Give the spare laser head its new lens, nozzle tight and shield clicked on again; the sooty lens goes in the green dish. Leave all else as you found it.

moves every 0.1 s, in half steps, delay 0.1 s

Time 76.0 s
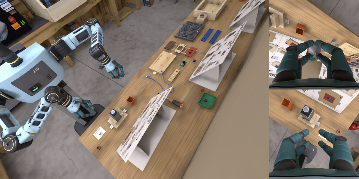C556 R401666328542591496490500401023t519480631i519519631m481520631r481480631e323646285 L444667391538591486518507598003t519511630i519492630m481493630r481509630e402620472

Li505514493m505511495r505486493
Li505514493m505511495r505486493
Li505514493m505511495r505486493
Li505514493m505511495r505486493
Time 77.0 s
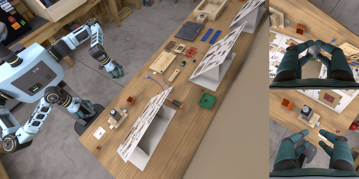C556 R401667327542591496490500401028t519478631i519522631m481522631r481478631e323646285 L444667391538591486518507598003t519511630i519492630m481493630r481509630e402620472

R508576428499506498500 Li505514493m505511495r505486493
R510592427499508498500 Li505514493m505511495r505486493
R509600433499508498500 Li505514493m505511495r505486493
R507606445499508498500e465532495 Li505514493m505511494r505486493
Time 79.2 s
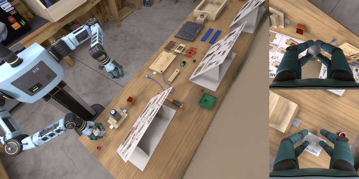C556 R404708308542590492482500402030t519477631i519523631m481523631r481477631e310660284 L444667391538591486518507598003t519511630i519492630m481493630r481509630e402621472

Li505514493m505512494r505486493
Rt500504500i500495500m500496500r500504500 Li505514493m505512494r505486493
Rr500505500 Li505514493m505511494r505486493
Rt500504500i500495500m500496500 Li505514493m505511494r505486493
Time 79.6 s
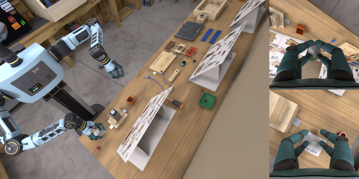C556 R404708308542590492482500402028t519478631i519522631m481522631r481478631e309660284 L444667391538591486518507598003t519511630i519492630m481493630r481509630e402621472

Rt500504500i500495500m500496500r500505500 Li505514493m505511494r505486493
Rt500504500i500495500m500496500r500505500 Li505514493m505511495r505486493
Rt500504500i500495500m500496500 Li505514493m505511495r505486493
Rt500504500i500495500m500496500r500505500 Li505514493m505511495r505486493
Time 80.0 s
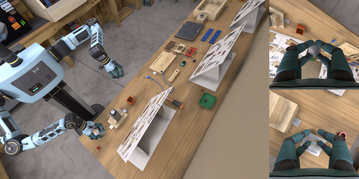C556 R404708308542590492482500402016t519484631i519516631m481517631r481484631e309660284 L444667391538591486518507598003t519511630i519492630m481493630r481509630e402621472

Rt500504500i500495500m500496500r500505500 Li505514493m505512495r505486493
Rt500504500i500495500m500501500r500499500 Li505514493m505512495r505486493
Rt500504500i500495500m500501500r500499500 Li505514493m505512494r505486493
Rt500504500i500495500 Li505514493m505512494r505486493
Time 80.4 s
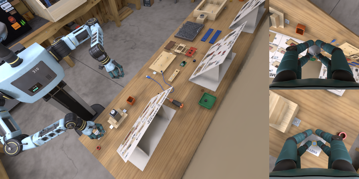C556 R404708308542590492482500402006t519489631i519510631m481515631r481486632e310660284 L444667391538591486518507598003t519511630i519491630m481493630r481509630e402621472

Rt500504500i500495500 Li505514493m505512494r505486493
Rt500504500 Li505514493m505511494r505486493
Rt500502499i500496498m500495498r500506498 Li505514493m505511494r505486493
R496496501t500506497i500490495m500488496r500512496 Li505514493m505511494r505486493
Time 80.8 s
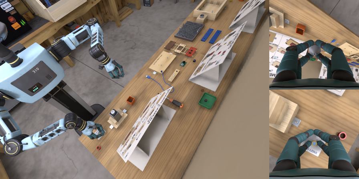C556 R404708308542590492482500402000t519493631i519506632m481516631r481485631e310660284 L444667391538591486518507598003t519511630i519492630m481493630r481509630e402621472

R497480500502500499500t500510495i500484492m500483494r500517493 Li505514493m505511495r505486493
R498458501t500510495i500484491m500482493r500518492 Li505514493m505511495r505486493
R504426505502496499500m500483493 Li505514493m505511495r505486493
R510400510500492500500r500517493e527460488 Li505514493m505512495r505486493
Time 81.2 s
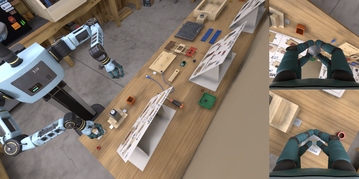C556 R404706308543590492482500402000t519494630i519505631m481514631r481487631e309659283 L444667391538591486518507598003t519511630i519491630m481493630r481509630e402621472

R522382521500488500500 Li505514493m505512495r505486493
R535380530498488501500 Li505514493m505512494r505486493
R551390546500488500500 Li505514493m505512494r505486493
R565402558500488500500 Li505514493m505512494r505486493
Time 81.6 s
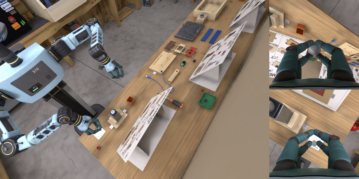C556 R407688311543590495487500401000t519494630i519505631m481514631r481487631e315652282 L444667391538591486518507598003t519511630i519491630m481493630r481509630e402621472

R578422570500486500500 Li505514493m505511494r505486493
R589442577500486500500 Li505514493m505511494r505486493
R590470578499488498500e581452583 Li505514493m505511494r505486493
R585494575500490497500 Li505514493m505511495r505486493
